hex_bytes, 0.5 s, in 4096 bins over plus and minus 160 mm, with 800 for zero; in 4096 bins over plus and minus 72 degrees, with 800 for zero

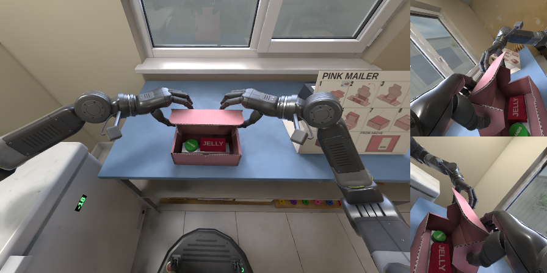R 84 317 337, -51 81 28, -72 -58 38, 63, tips 15 8 125, 21 86 125, 4 86 125, -13 86 122, -27 88 109. L -77 318 342, 53 81 24, -73 59 -34, 61, tips 15 -8 125, 20 -85 125, 4 -84 125, -12 -79 121, -28 -81 109. Base. Head 2 43. Camera 493, 0 78 63, 100 0 0

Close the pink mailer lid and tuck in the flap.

8FE68E8927C98B670543C7FD7B87FF80683E7FE80083E80080083E8018018377E59009818798548A28CA6078008008007FD7F27FF800800800800800800800800800800800800800800
